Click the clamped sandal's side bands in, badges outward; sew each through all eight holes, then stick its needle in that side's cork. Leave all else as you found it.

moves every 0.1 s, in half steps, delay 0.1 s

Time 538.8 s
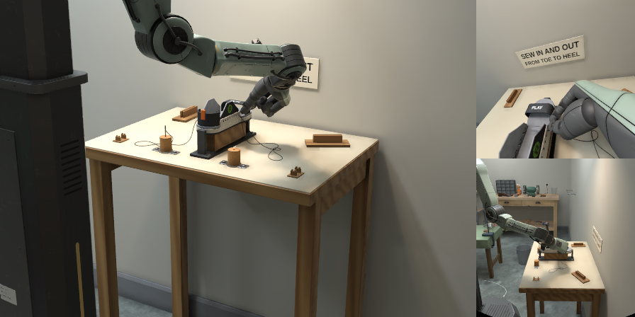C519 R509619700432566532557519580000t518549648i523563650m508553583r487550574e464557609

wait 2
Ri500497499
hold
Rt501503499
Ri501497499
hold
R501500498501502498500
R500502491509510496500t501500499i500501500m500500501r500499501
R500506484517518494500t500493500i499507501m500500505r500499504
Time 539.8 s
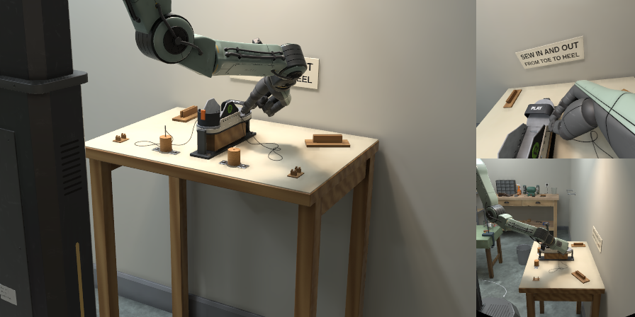C519 R510619700433567532557519580000t519549648i523564650m508553583r487550573e464557609

R498510478522524494500t500489500i499511500m500500507r500499506
R498510478523526495500i498509500
R498510478524526493500t500495501
R499510481524526493500t500499500i499501500r500500501
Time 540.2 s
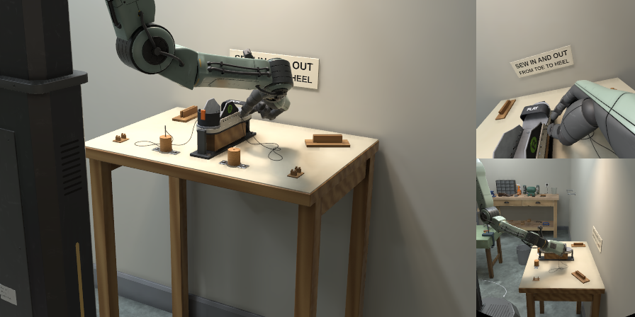C519 R510620697443563553570505571004t519539648i522573651m508553589r487548579e453561601

R499512481523524492500
R501510482520522493500
R500506488513514498500t501501500
hold
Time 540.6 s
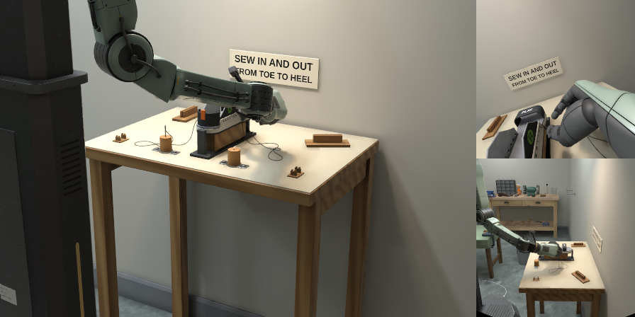C519 R511622693458555572582489556006t519539648i521574651m508553590r487548580e444563594

hold
R501500503500500500500
R500500500
hold
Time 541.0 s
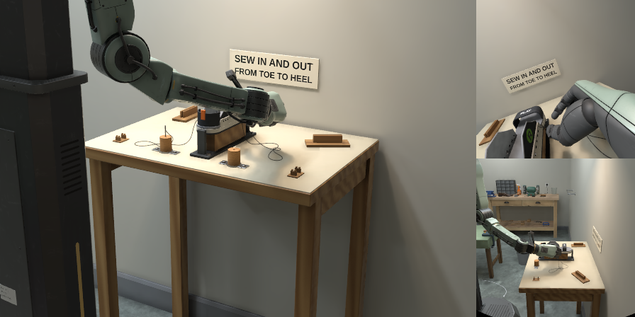C519 R511622693459554574583488554005t520539648i521574651m508553590r487548580e443564594

hold
hold
R502500505492490502500
R501502510484482505500
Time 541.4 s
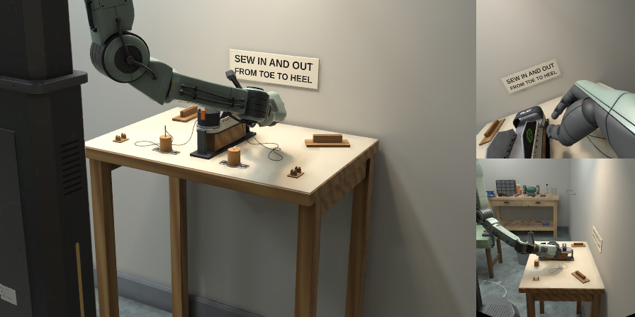C519 R511622693459554574583488554005t520539648i521574651m508553590r487549580e443564594

R503502511480478507500
R503504511478478506500
R503502511478478506500
R503502511478476506500
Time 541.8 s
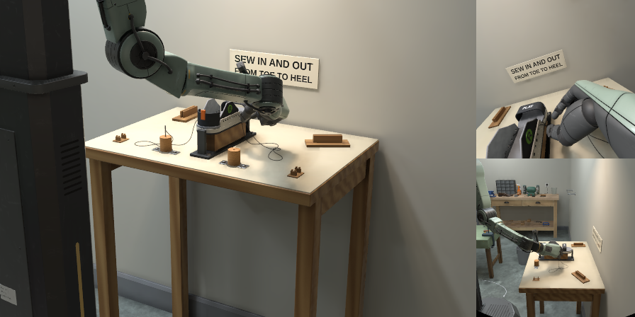C519 R511623695447561559574500567005t520539648i521574651m508553590r487548580e451562598

R503502511478476506500
R503502511478478506500
R503502511478478506500
R501502510481480506500
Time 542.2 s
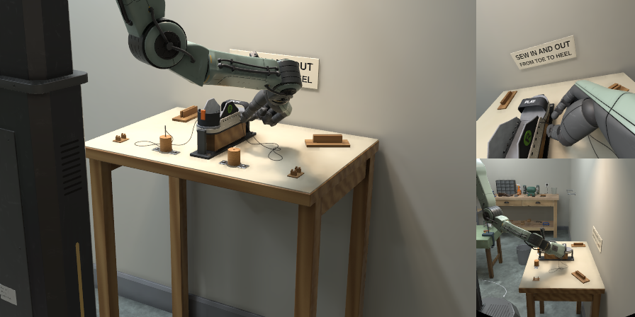C519 R511624696435566538561515578005t520539648i521574651m508553590r487548580e462558606

R502502505489488503500
hold
hold
hold
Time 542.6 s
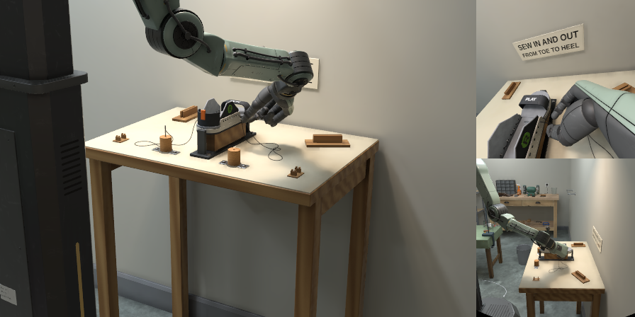C519 R511625697430567525553524582005t520539648i521574651m508553590r487548580e469554611

hold
R499500502
hold
hold
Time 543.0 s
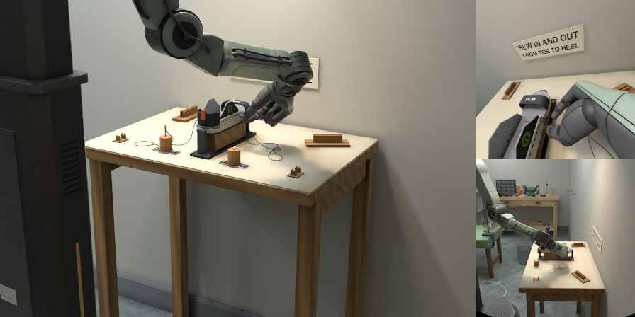C519 R511624697430567526553524581005t520539648i521574651m508553590r487548580e469554611

hold
R495502502
R491506504
R488508505
R489506503
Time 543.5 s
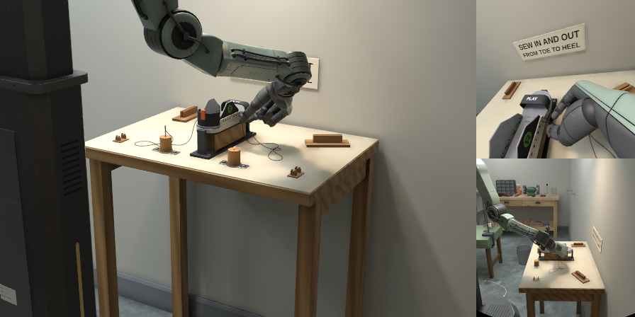C519 R510625697430567526553524581005t520539648i521574651m508553590r487548580e468555611

R492504502
hold
hold
R502500501i500499500
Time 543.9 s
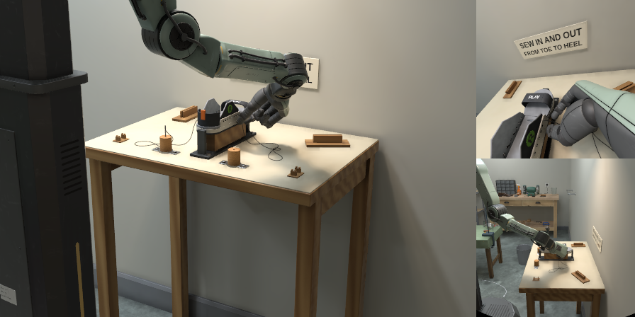C519 R508626698430567526553524581005t520539648i521574650m508553590r487548580e467555611

Ri500498500
Rt500504500i500495500
Ri500495500
Ri501494500
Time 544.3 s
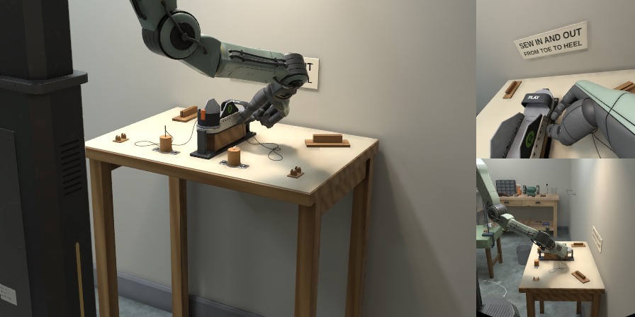C519 R508626698430567526553524581001t520541648i521571651m508553590r487548580e467555611

Rt500503500i501494500
Rt500503501i501494500
Rt500503500
Rt500504500i501494498
